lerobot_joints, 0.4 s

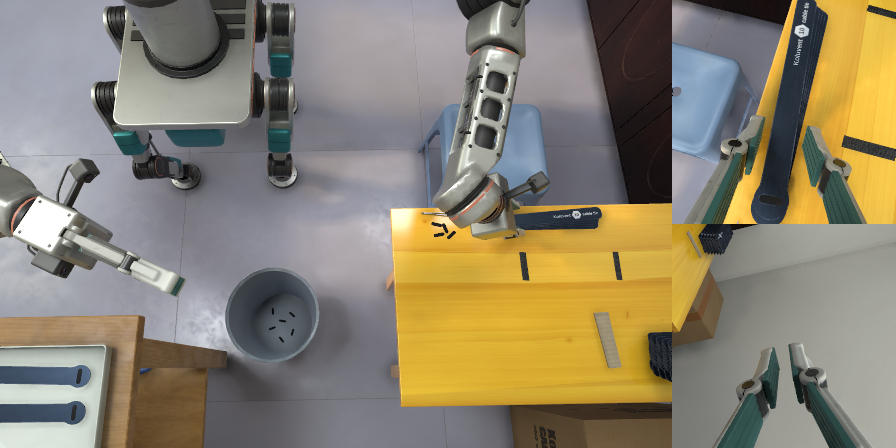R joints 46 11 -40 102 -123 36 -132, 645 119 885, 43 91 0, 0 0 100, 13. L joints 31 58 -25 92 69 -123 -29, 486 676 608, -11 57 -82, 99 8 -8, 40. Torso joints 160. Camera 756 334 1478, -29 0 -96, 2 100 0
{"right_j1.pos": 46.4, "right_j2.pos": 11.0, "right_j3.pos": -40.3, "right_j4.pos": 101.6, "right_j5.pos": -123.1, "right_j6.pos": 35.7, "right_j7.pos": -132.0, "right_grip.pos": 9, "left_j1.pos": 30.8, "left_j2.pos": 57.6, "left_j3.pos": -24.9, "left_j4.pos": 92.4, "left_j5.pos": 69.2, "left_j6.pos": -123.3, "left_j7.pos": -29.5, "left_grip.pos": 28, "t1.pos": 160.2}

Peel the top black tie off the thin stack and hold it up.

{"right_j1.pos": 46.4, "right_j2.pos": 11.0, "right_j3.pos": -40.4, "right_j4.pos": 101.6, "right_j5.pos": -123.1, "right_j6.pos": 35.7, "right_j7.pos": -132.0, "right_grip.pos": 9, "left_j1.pos": 31.2, "left_j2.pos": 57.3, "left_j3.pos": -25.0, "left_j4.pos": 92.0, "left_j5.pos": 69.3, "left_j6.pos": -123.7, "left_j7.pos": -29.7, "left_grip.pos": 15, "t1.pos": 160.2}
